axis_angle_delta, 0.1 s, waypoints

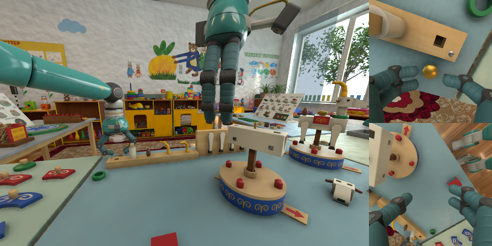R 415 -27 225, 1 0 -100, -96 28 -1, 59, tips 0 -39 145, 12 37 146, -12 37 146. L 641 320 23, 0 -1 -100, -57 82 -1, 34, tips 0 26 129, 12 -25 131, -12 -25 131. Base. Head 6 12. Camera 192 10 249, 97 11 -21, 11 -99 0

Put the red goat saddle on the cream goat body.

right position: -4.3 4.5 -4.8; rotation: 0.02 0.03 1.00 15.9; gripper: 5.9; thumb: 0.0 0.0 0.0; index: 0.0 0.0 0.0; middle: 0.0 0.0 0.0
left position: 0.0 0.0 0.0; rotation: 0.14 -0.17 -0.98 0.5; gripper: 3.4; thumb: 0.0 0.1 0.0; index: 0.0 0.0 0.0; middle: 0.0 0.0 0.0
base: 0.0 0.0 0.0
head: -0.2 0.0
